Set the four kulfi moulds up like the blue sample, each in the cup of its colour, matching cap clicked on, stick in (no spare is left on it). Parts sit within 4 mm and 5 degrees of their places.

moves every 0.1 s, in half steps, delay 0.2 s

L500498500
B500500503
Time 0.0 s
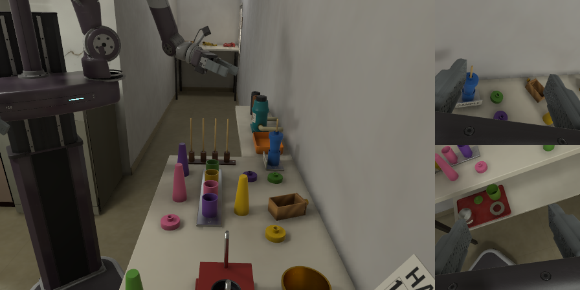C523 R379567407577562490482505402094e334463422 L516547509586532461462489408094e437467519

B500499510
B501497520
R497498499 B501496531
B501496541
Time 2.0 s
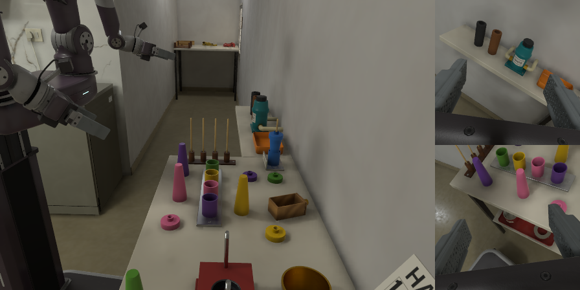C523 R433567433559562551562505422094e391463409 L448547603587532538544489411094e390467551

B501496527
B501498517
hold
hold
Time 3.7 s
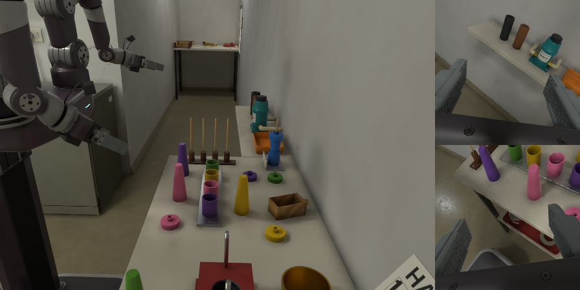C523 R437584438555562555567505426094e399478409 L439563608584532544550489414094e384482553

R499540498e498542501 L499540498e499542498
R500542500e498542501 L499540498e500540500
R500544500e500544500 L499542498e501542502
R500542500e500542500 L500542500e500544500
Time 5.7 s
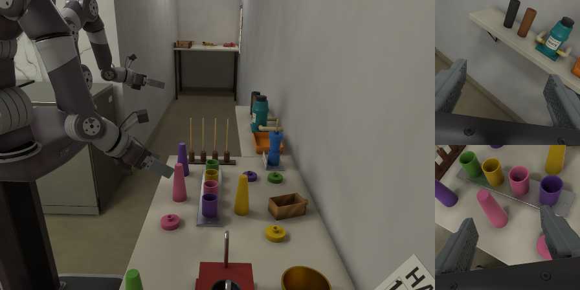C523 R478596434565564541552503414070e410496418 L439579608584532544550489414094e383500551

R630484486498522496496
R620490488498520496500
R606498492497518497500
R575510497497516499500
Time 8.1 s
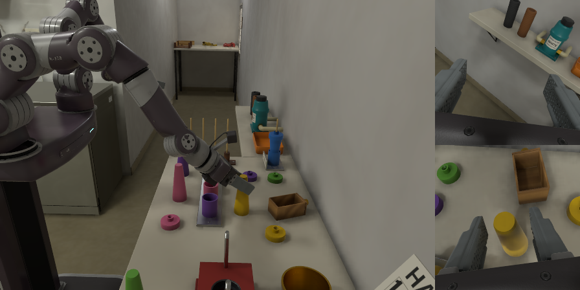C523 R523612437573563526533501406052e438521424 L439579608584532544550489414094e383500552

R499498498
hold
hold
R497498499500500500495
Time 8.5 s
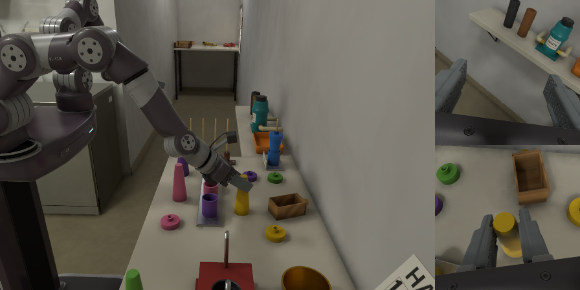C523 R523612437573563526534500406029e438521424 L439579608584532544550489414094e383500552

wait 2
R497478499 L508498479502506504497
R497456499503502501500 L521496453501512508491
R496440500514510507500 L535494425501520513500
R494436501528518514500 L546494403501528517493
R491450504536522517500 L556496385503532521500
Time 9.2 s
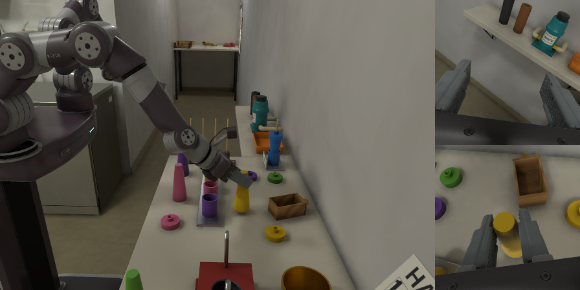C523 R523606437573563526532502405029e435515424 L443579601585535540545491411085e384497546

R488466508539524518500 L559496377503534521495
R482470513547530521500 L558496375501536522500
R473468518557536525500 L557496376501536522500
R468468521562538527500 L556496374501536522500
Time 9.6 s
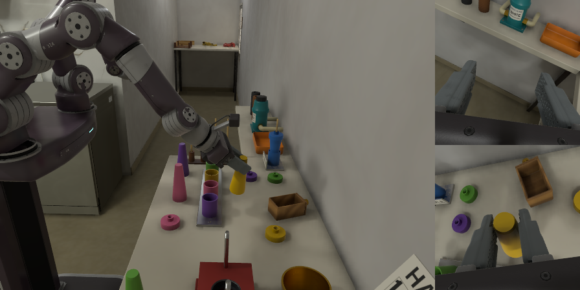C523 R520596438569565532509536407029e433507424 L457579574585550518521499402073e386490536

R469468523563538529500 L556496374501536522500
R469470523564540531500 L557494376502536523500
R469472525564540531500 L557496376500536524500
R469472525563538529500 L555496377493530523500
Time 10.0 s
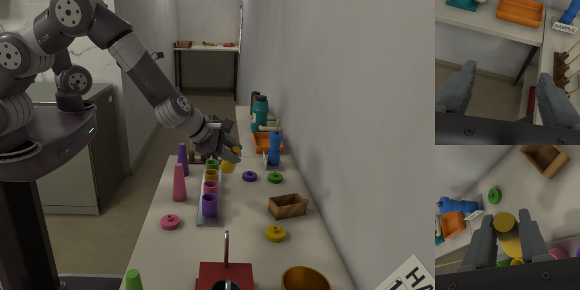C523 R514590442566563540477568431029e429501423 L468578551578562500499501400073e388486529

R469470523562538527500 L553496378485522524500
R471472519557536525500 L547494389468506527500
R475474518552530523500 L540494403455490531500
R479478516541524519500 L534496415446478535500
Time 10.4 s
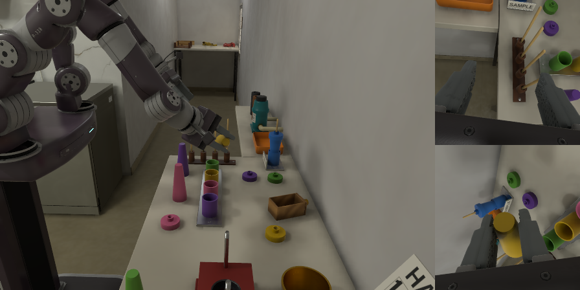C523 R508584447566557548446581478029e424497424 L481577525564575482482492402073e400482527

R482482513530518513500 L530494421438470538500
R488488508518510507500 L528492426436464537500
R493494503508504503500 L527492429436462537500
L529490428435464540500
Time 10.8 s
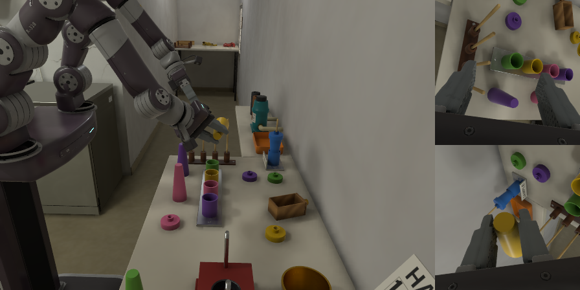C523 R504580450568552552435575510029e422495424 L489577507550577461507451413073e411485526

L534488428434464538500
L534488430436464537500
L532488433439464536500
R498498501 L527488442449470529500
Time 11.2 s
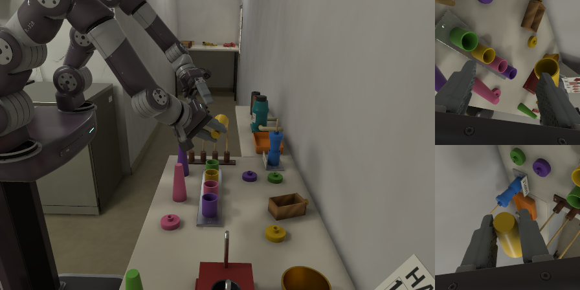C523 R504579450568552552434574512029e422495424 L496575492543566439544425451073e421490525

L519490459465480520500
L510494478479488512500
L503496492
hold
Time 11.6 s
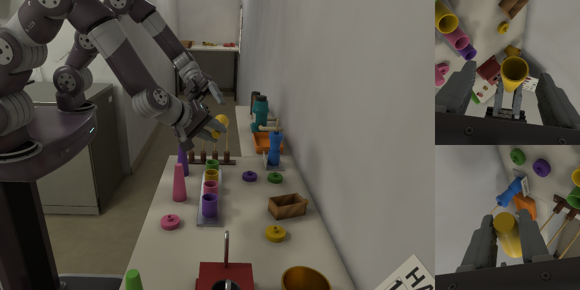C523 R504579450568552552434574512029e422495424 L502573481545552428566426487073e427494523

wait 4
L496498502
R496498502
hold
hold
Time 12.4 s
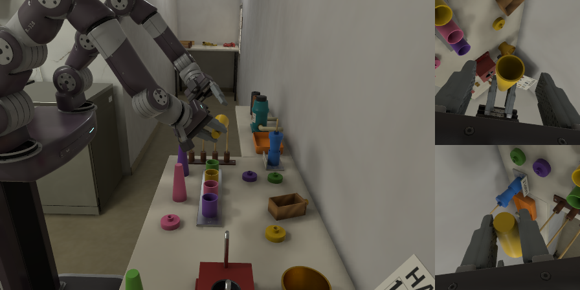C523 R504579450568552552434574512029e422495424 L502573480545552427566426488073e427494523

L498500496500500500495
L504504481
L511510465500500500492
L516516451
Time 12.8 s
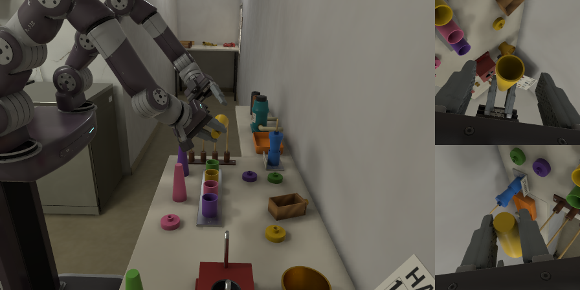C523 R504579451568552552434574512029e422495424 L502573480545552427566426488068e427495522

L518518446500498500497
L515516450
L511512460
L505506478
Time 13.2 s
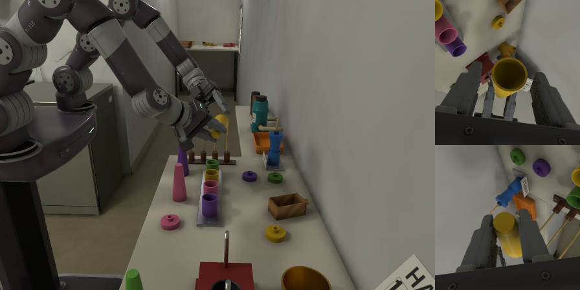C523 R504579450568552552434574512029e422495424 L506577469545552428566426488060e432499517

hold
hold
L497496503500500500479
hold
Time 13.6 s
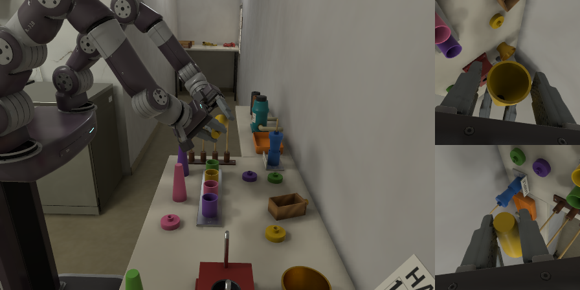C523 R504579450568552552434574512029e422495424 L508579465545552428566426488060e433500515

L498498501
hold
hold
hold
R498498501500500500526
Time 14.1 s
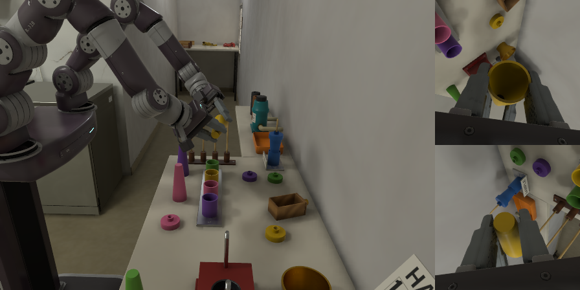C523 R504579450568552552434574512029e422495424 L508578465545552428566426488043e433500515

hold
hold
hold
R492494492
R481488478
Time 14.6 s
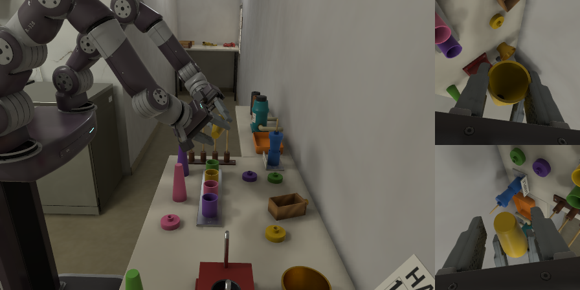C523 R504579450568552552434574512055e422495424 L508578465545552428566426488043e433500515

R470486457496500500500 L496500500504504494500
R457486434489498500500 L493502499511512486500
R448494414478494499503 L490506498522520475500
R444506398462490499500 L490510498534530463500
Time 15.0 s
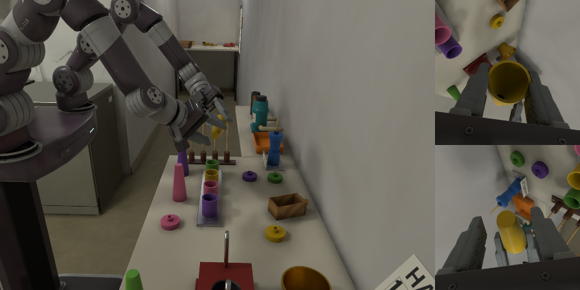C523 R498577441568553551434575509055e417492420 L507579465545553428562424483043e432500515

R440518391451488498500 L488514499541536455500
R442522390446486498500 L488514499542538453500
R441524388442486497500 L488514499543540450500
R443524387440486498500 L489514500543540450500
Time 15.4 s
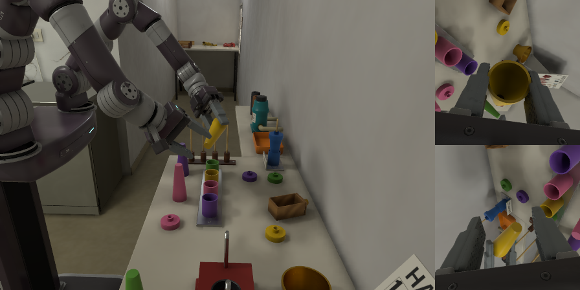C523 R488579421566564540436575484058e408488414 L506582465544559432534419452043e431499513

R442522385440486498504 L489514500543540450500
R442520384438486499500 L489512500545542449500
R441520386438486499500 L492514501546542451500
R441520386440486498500 L494514501545540449500
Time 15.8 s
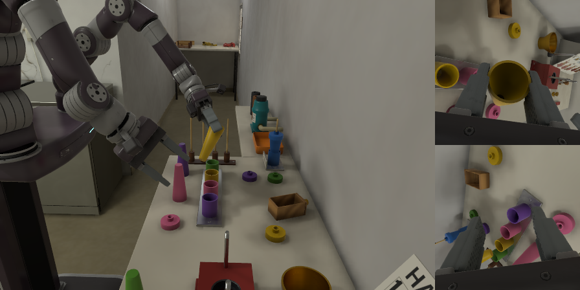C523 R476584397565574517443562447062e402487410 L504585464547564439487436424043e429499511

R443518387440486498503 L495514502542540451500
R443518387440486498500e479522477 L496514502541538453500e500502489
R451520395445488498500e485528472 L499510503535530460500e502502490
R464524404449490499500 L499508503525522473500e503502492
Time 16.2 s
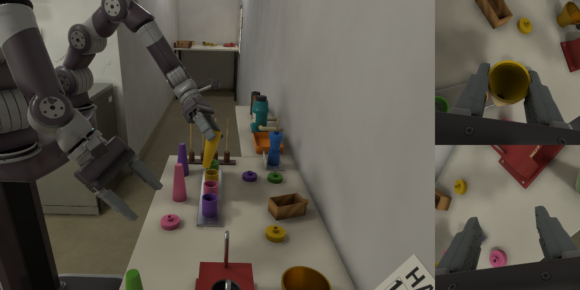C523 R464590369567573489453530417065e397491405 L503589464554565446443481420043e428499508

R481526428456492500500 L499504503515514485500
R498522457467494499500 L499500503
R505516482480496500500
hold
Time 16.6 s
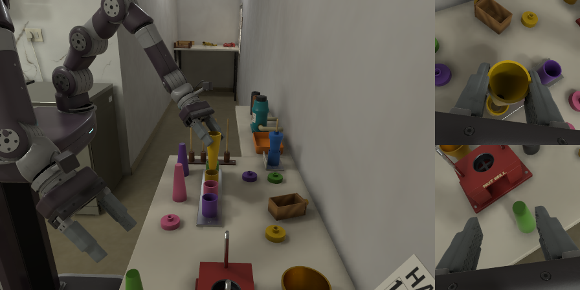C523 R460595354569567473459506409065e396499400 L503590464557564449433500426043e429499508

R498500501497500499500
hold
hold
L495514502
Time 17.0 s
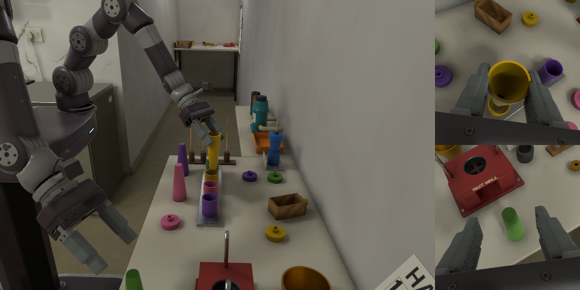C523 R460597353570565470460500408065e397500399 L503590464557564448433500426043e429499508

R501500502498500501497 L493530503
R510516498 L493544503
R519534494500500500492 L495552502
R526548490 L496548502
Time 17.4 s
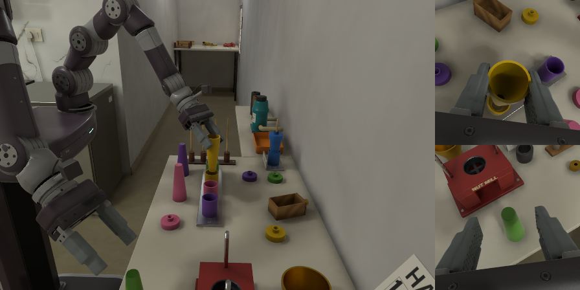C523 R461597352570565470460500408062e398502399 L502595464557564448433500426043e431503507

R527552488499500498497 L498538501
R524548489 L497530503
R518538492 L497522503
R510520498 L497510503
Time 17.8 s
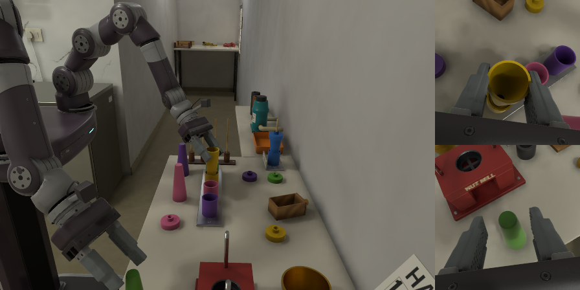C523 R467609350570565470461500408053e404511393 L502606464557564448433500426043e436509505

hold
hold
R496498502500500500473
hold
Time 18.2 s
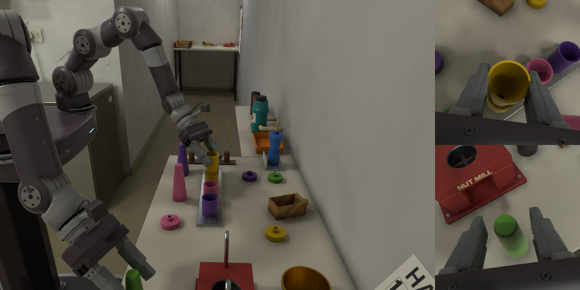C523 R469612349570565470461500408053e406514392 L502607465557564448433500426043e436510505

hold
hold
hold
R499496503500500500495
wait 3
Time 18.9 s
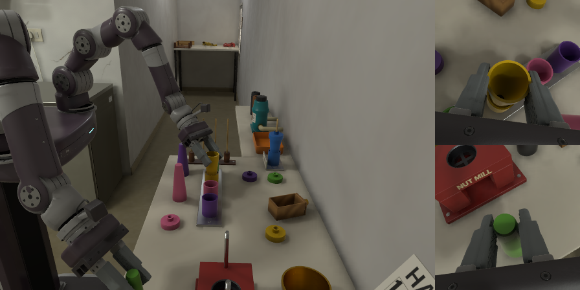C523 R469612349570565470461500408029e406514392 L502607464557564448433500426043e436510505

hold
hold
hold
R499496503
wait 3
L496500502500500500513
hold
hold
L501498502
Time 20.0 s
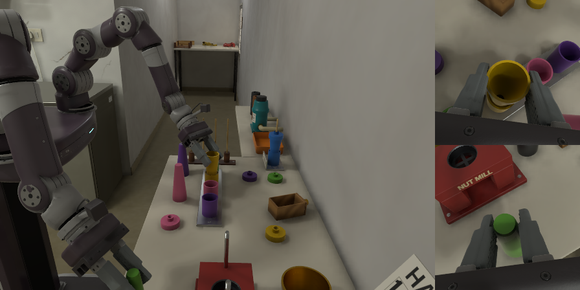C523 R469612349570565470461500408029e406513392 L502607465557564448433500426056e436510505

R497488503 L499488503
R497470503 L494472505
R502452519506502499500 L491458509
R508440547518506501500 L491446510
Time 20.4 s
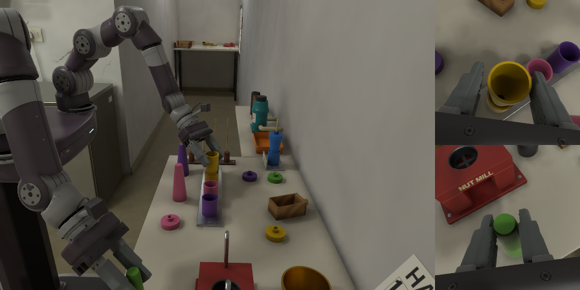C523 R469608350570565470460500408029e405511393 L501604465557564448433500426056e435508505

R518446580531508501500 L488442512495498504500
R525462605545510502500 L487442515489490514500
R527472619554512502500 L486448517478480525504
R529476625556512503500 L485458520467470539500
